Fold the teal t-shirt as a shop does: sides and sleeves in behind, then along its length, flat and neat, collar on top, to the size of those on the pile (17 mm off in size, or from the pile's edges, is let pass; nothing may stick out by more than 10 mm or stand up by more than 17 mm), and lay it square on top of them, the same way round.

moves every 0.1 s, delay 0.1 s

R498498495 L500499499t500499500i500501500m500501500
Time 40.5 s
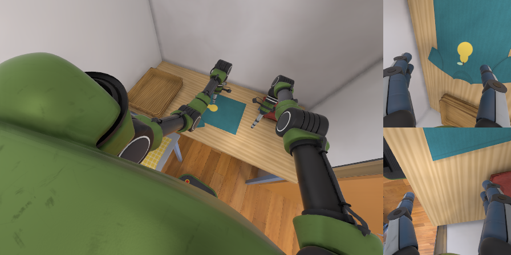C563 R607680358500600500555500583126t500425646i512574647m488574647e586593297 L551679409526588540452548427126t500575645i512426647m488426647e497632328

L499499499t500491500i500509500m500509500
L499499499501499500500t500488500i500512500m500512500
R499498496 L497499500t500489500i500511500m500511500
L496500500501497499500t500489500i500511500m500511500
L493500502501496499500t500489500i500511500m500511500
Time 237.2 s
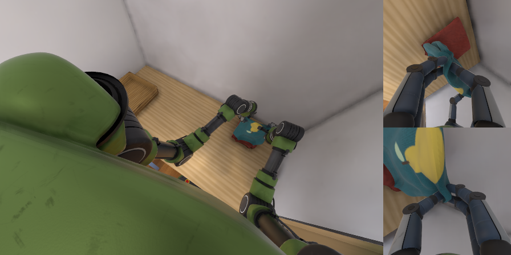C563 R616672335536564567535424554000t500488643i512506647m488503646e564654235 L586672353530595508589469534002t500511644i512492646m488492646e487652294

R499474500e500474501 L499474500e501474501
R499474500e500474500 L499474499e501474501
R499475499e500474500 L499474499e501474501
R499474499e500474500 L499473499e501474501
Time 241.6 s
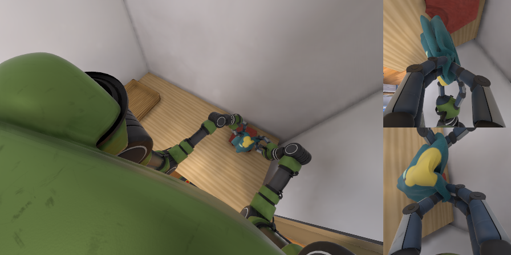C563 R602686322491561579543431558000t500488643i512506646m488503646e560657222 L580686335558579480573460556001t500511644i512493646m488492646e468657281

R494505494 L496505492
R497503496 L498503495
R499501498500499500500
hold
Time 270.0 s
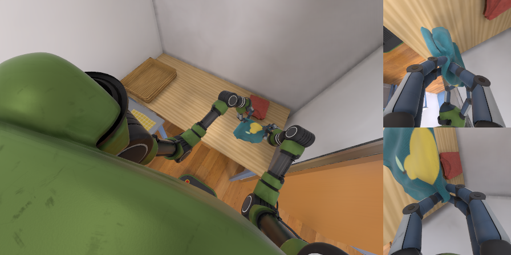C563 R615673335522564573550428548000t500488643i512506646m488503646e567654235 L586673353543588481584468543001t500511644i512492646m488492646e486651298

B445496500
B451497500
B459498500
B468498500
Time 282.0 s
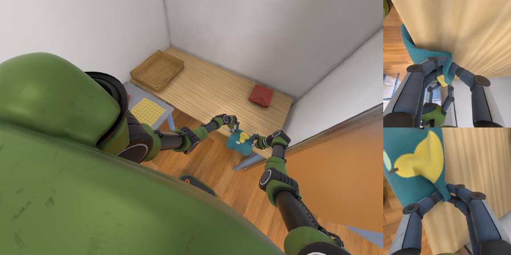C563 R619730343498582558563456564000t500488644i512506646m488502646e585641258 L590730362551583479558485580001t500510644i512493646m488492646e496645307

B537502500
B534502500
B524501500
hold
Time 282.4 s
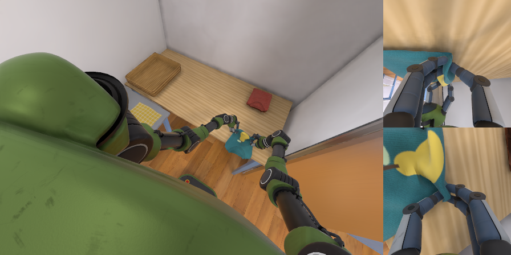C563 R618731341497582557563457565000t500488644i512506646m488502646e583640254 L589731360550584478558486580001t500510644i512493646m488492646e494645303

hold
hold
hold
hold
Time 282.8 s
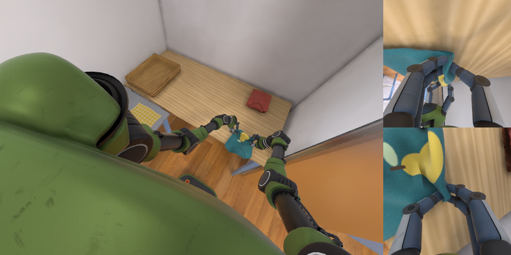C563 R618730342498582558563456564000t500488644i512506646m488502646e585642258 L590730361551583479558485580001t500510644i512493646m488492646e495646307

hold
R501501502
hold
hold
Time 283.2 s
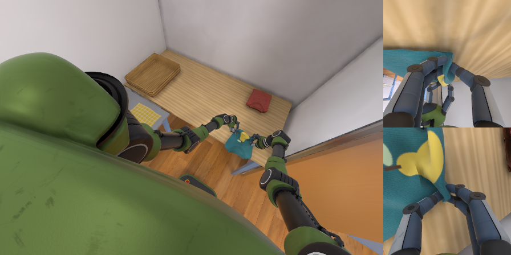C563 R618731341497582557563457565000t500488644i512506646m488502646e584640257 L589731360551584478558486580001t500510644i512493646m488492646e495645305

hold
hold
hold
hold
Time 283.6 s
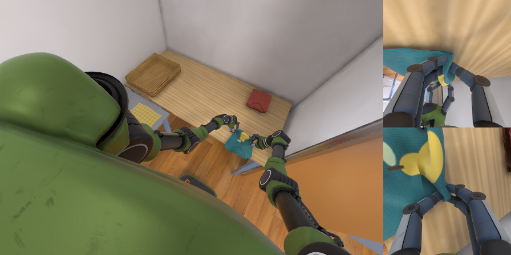C563 R618730342498582557563457565000t500488644i512506646m488502646e585641258 L590731361551583479558485580001t500510644i512493646m488492646e495645307

R499497499 L499497500
R499490498e501490502 L499490499e501491501
R498481498e501481502 L498481498e501482501
R499472499e502473502 L499471498e501475501
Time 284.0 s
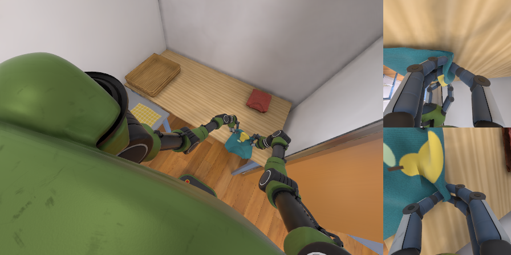C563 R618730341497582557563457565000t500488644i512506646m488502646e584642256 L589730360551583478558485580001t500510644i512493646m488492646e495646306

R499468499e500473501 L499467498e499474499
R499469499e501473501 L499468499e500474500
R499471500e501473502 L499470500e501473501
R499476500e503471504 L499475500e503472503
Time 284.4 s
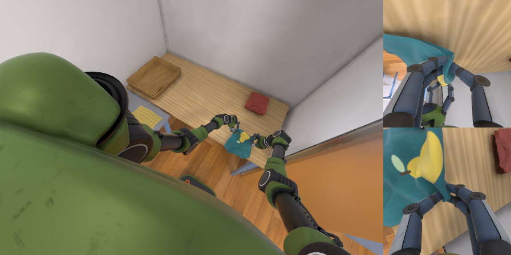C563 R618729342498582557563457565000t500488644i512506646m488502646e584643256 L590729361551583479558485580001t500510644i512493646m488492646e494647305

R499483499e504473506 L499483499e505474505
hold
hold
R499499499
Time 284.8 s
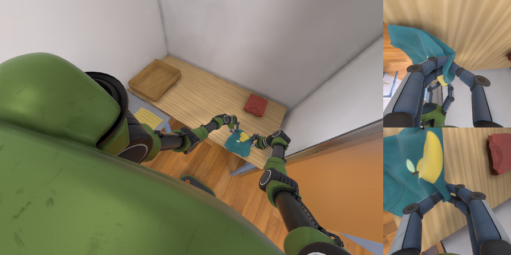C563 R618731342497582557563457565000t500488644i512506646m488502646e585641257 L589731361551583479558485580001t500510644i512493646m488492646e495645306

hold
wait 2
R499498499 L499498499
R499497499500501500500 L499497499500501500500
R498495498500502500500 L499495499500502500500
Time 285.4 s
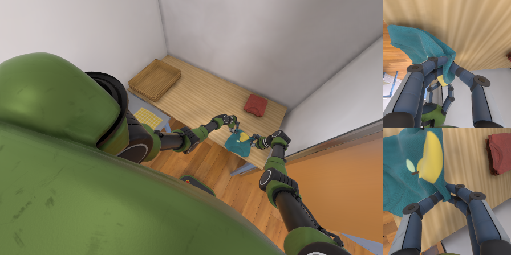C563 R618731342497582557563457565000t500488644i512506646m488502646e584641257 L589731360551583479558485580001t500510644i512493646m488492646e495645306

R497493497501503499500 L499493500500503500500
R496490497501504499500 L499490500501505501500
R496487497502506499500 L499486500501507501500
R495483496502507498500 L499482500501509502500
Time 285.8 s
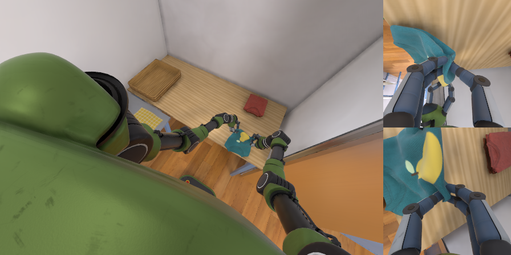C563 R617728341501582558566456561000t500488644i512506646m488502646e581644253 L589728360549584476563485576001t500510644i512493646m488492646e495645306

R493480494503509498500 L498479500501512502500
R492476494503511497500 L498475500501514502500
R491473492503513498500 L498472500501516502500
R489471491503515497500 L498469499501518503500
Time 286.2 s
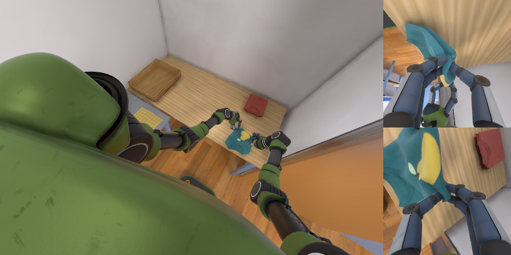C563 R616721340509580559570453553000t500488644i512506646m488502646e576648247 L589722361543585471573486567001t500510644i512493646m488492646e495645307

R487470490503516497500 L498468499502519503500
R484470489503515498500 L497468497502518503500
R483471487502514500500 L495471495502515504500
R481473486501512501500 L494473494502513504500
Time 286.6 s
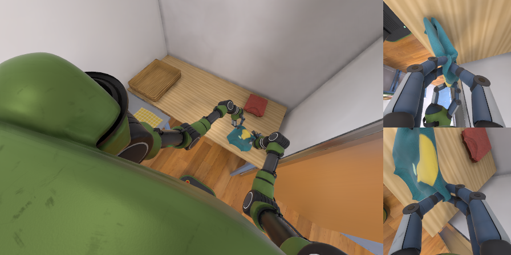C563 R611710336524578559578449536000t500488643i512506646m488503646e566654235 L588710360532588465587488548001t500510644i512493646m488492646e496643310

R480474485500512502500 L493474493503512504500
R478476484500512503500 L493475492503512504500
R477477483500512503500 L492476491503511504500
R476479483499511503500 L491478490503511504500
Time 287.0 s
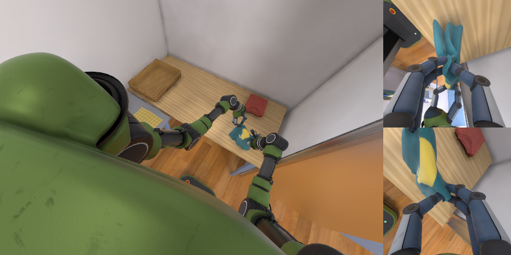C563 R604701330530578554584451524000t500488643i512506646m488503646e561656228 L586701358523591464593490535001t500510644i512493646m488492646e496643310

R475480483499511503500 L490480490503511504500
R474483484500511504500 L489483489503511503500
R472487483500511505500 L488486488503511503500
R471490483500510506500 L487490487503511503500
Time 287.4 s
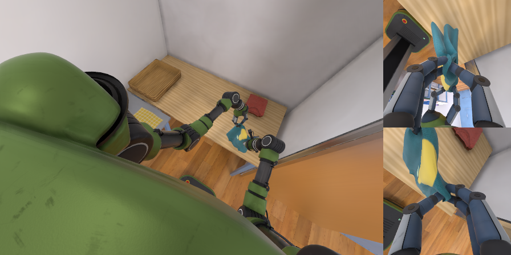C563 R596696325533580550588455514000t500488643i512505646m488503646e558657223 L583696355515593465597493524000t500510644i512493646m488492646e496644309

R470492483500510506500 L487492487503512502500
R469494483500510507500 L486494486503512502500
R469495484500510507500 L485496485503511502500
R468497484500510507500 L485497485503511502500
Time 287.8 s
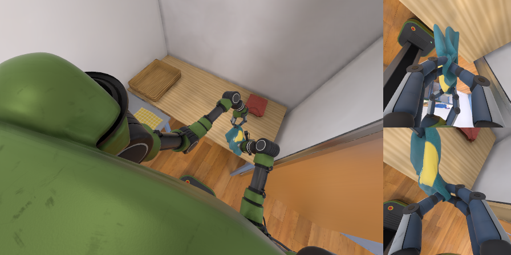C563 R586694320533583546592461503000t500488643i512505646m488503646e554657216 L578694350508594468599495510000t500510644i512493646m488492646e494646307

R468497483500510507500 L485497485503511502500
R468497483500510507500 L484497485503511502500
R468497483500510507500 L484496485503511502500
R467497484500510507500 L484497485503511502500
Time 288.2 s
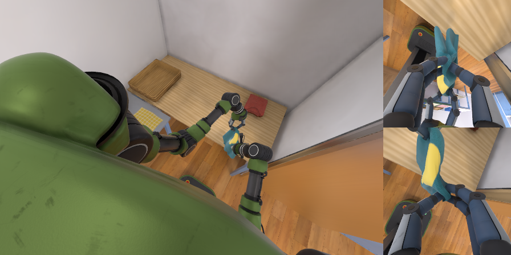C563 R575693314532585542595469491000t500488643i512505646m488503646e552657209 L573693346502596471600497497000t500510644i512493646m488492646e492648304

R467497484501510508500 L485497484503511502500
R467498485501510508500 L485498484502512502500
R467499485502511508500 L484498483502513501500
R467499486502512507500 L483498482502513500500
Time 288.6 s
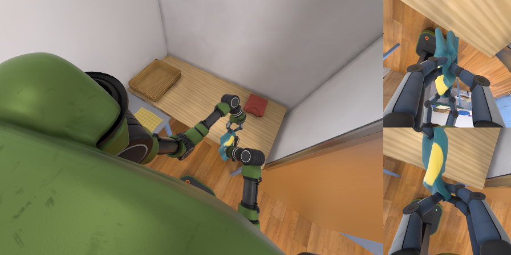C563 R562692309529588538595479478000t500488643i512505646m488502646e552656199 L567692340495597475598500481000t500510644i512493646m488492646e488650300

R466499486503512507500 L483499481502514500500t500481490
R466499487503513507500 L483499481501514500500
R466499487503513508500 L484499482501514499500
R468499488503512508500 L484499482501514499500
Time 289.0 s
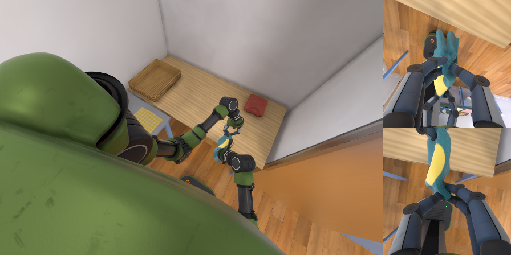C563 R552692305527589537592486464000t500489643i512505646m488502646e554655194 L562692335492597478594500467000t500509644i512493646m488492646e486652297

R470499489503511507500 L485499483501513499500
R473499490502510506500 L486500484501512500500
R475499491502509505500 L488500486501510500500
R479500493502508505500 L490500488501509500500
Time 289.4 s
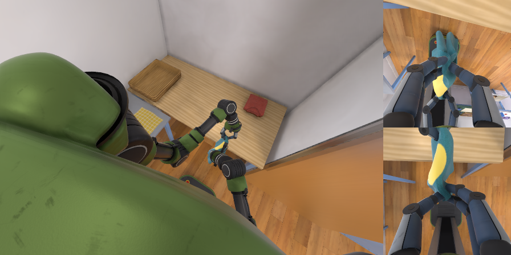C563 R542692301525590536587495452000t500489643i512505646m488502646e558654189 L557692329490598481588499453000t500509644i512493646m488492646e482653293

R483500494502506504500 L491499491501507500500
R487500495501504503500i500482491 L493499493500505500500
R491499496501503502500 L495499495500504500500
R494499497 L497500496
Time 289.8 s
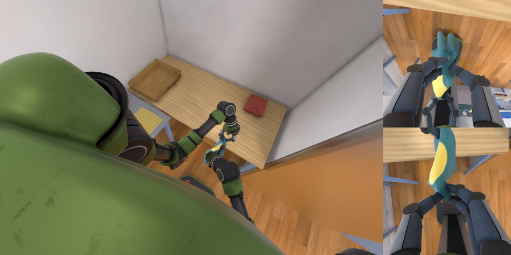C563 R537692300524590535584499446000t500489643i512505646m488502646e561653188 L554692326489598482584500446000t500509644i512493646m488492646e481654291

R496499498500502501500
L498500498
hold
hold
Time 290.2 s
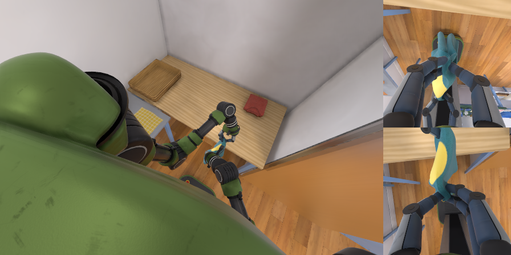C563 R535692299524591535583500444000t500489643i512505646m488502646e562653188 L553692326488598482583500444000t500509644i512493646m488492646e480654291

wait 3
R499500500
L500500500
hold
R500500499
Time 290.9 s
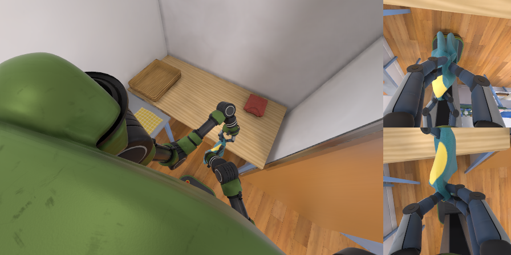C563 R535692299524591535583500444000t500489643i512505646m488502646e562653188 L553692326488598482583500444000t500509644i512493646m488492646e480654291

hold
L499499499
hold
hold
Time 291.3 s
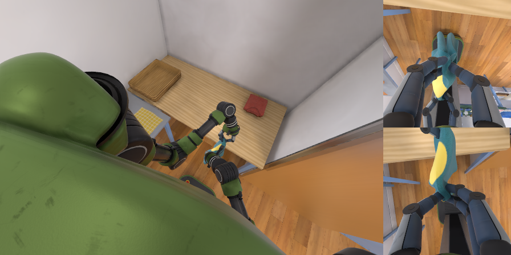C563 R536692299524591535583500444000t500489643i512505646m488502646e562653188 L553692326488598482583500444000t500509644i512493646m488492646e480654291

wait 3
B502501500
B507505500
B514510500
B522516500
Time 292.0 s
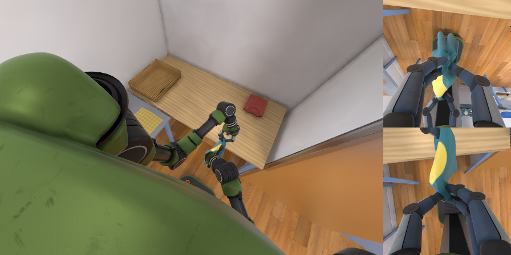C563 R536692300523591535583500444000t500489643i512505646m488502646e562653189 L553692326488598483583500444000t500509644i512493646m488492646e480654292

B530521500
B536526500
B542530500
B547533500
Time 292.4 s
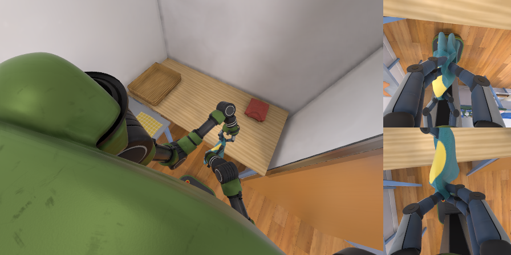C563 R535692300524591535583500444000t500489643i512505646m488502646e562653190 L553692326488598483583500444000t500509644i512493646m488492646e480654292

B551536500
R499500500 B554538500
B557540500
B558541500
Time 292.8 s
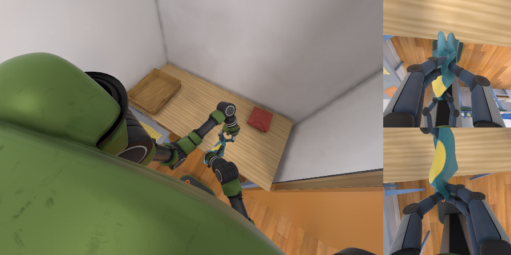C563 R536692300523591535583500444000t500489643i512505646m488502646e562653189 L553692326488598482583500444000t500509644i512493646m488492646e480654291

B558541500
B556540500
B554539500
B552537500
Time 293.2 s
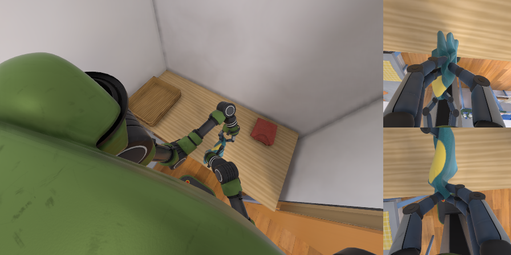C563 R535692299524591535583500444000t500489643i512505646m488502646e562653188 L553692325488598482583500444000t500509644i512493646m488492646e480654290

B548534500
B542530500
B537526500
B531521501
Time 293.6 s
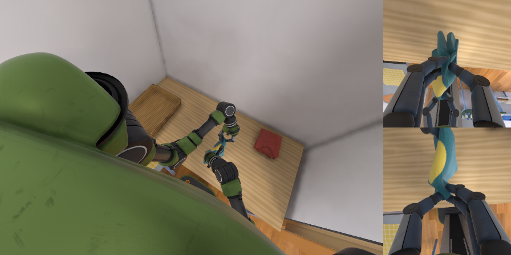C563 R535692299524591535583500444000t500489643i512505646m488502646e562653187 L553692325488598482583500444000t500509644i512493646m488492646e480654289

B523517501
B515511500
B508506499
hold
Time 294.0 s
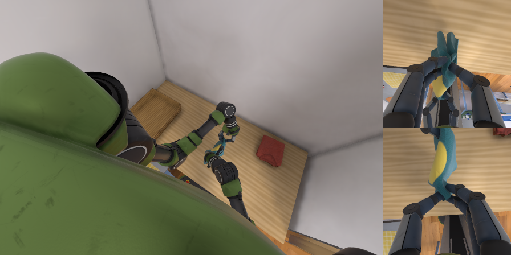C563 R535692298524591535583500444000t500489643i512505646m488502646e562653186 L553692325489598482583500444000t500509644i512493646m488492646e480654289

hold
hold
hold
hold
